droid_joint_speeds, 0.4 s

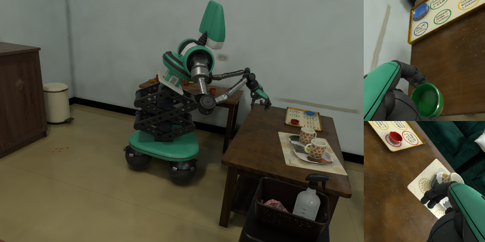R joints 30 47 3 131 35 -87 32, 551 -299 630, 0 0 -100, 99 -10 0, 71, tips 15 3 124, 24 89 125, 7 89 125, -10 41 66, -22 39 59. L joints 63 23 -23 87 25 -74 13, 722 200 555, -1 1 -100, -99 13 1, 51, tips 15 -14 124, 23 -80 126, 6 -81 125, -10 -42 58, -22 -41 53. Torso joints 14. Base. Camera -152 -1903 1183, 12 92 -38, 99 -10 8

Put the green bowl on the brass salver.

[0.00, 0.00, 0.00, 0.00, 0.00, 0.00, 0.00, 0.27, 0.000, 0.000, 0.000, 0.000, 0.000, 0.000, 0.000, 0.000, 0.000, 0.000, 0.000, 0.000, 0.000, 0.000, 0.000, 0.59, -0.48, -0.15, -1.02, -0.34, 0.26, 0.20, 0.62, 0.000, 0.000, 0.000, 0.000, 0.000, 0.000, 0.000, 0.000, 0.000, 0.000, 0.000, 0.000, 0.000, 0.000, 0.000, 0.000, 0.000, 0.000, 0.000]
